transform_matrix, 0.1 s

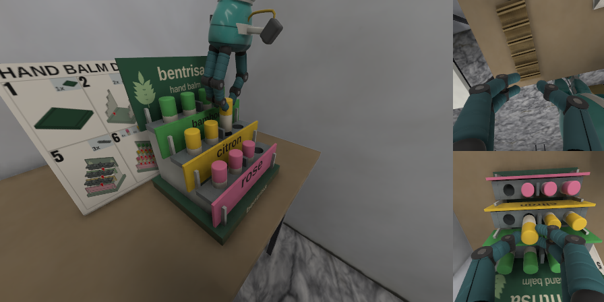R 465 -206 210, 10 4 -99, -37 93 0, 19, tips 0 -19 145, 12 18 146, -12 18 146. L 270 399 342, 0 1 -100, 3 -100 -1, 26, tips 0 22 145, 12 -21 146, -12 -21 147. Base. Head -30 33. Camera 185 -44 293, 73 -42 -55, -50 -87 0
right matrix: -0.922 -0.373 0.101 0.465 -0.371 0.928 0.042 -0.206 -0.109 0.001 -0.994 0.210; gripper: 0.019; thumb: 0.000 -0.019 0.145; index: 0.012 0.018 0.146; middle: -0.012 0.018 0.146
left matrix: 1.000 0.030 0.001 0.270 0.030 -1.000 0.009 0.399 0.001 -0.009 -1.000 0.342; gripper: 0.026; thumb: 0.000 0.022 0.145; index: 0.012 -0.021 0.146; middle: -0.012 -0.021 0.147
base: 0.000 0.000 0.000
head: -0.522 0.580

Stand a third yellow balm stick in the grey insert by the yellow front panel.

right matrix: -0.923 -0.373 0.099 0.466 -0.371 0.928 0.040 -0.206 -0.107 0.000 -0.994 0.188; gripper: 0.005; thumb: 0.000 -0.008 0.141; index: 0.012 0.011 0.143; middle: -0.012 0.009 0.143
left matrix: 1.000 0.030 -0.001 0.270 0.030 -1.000 0.009 0.399 -0.001 -0.009 -1.000 0.342; middle: -0.012 -0.022 0.146
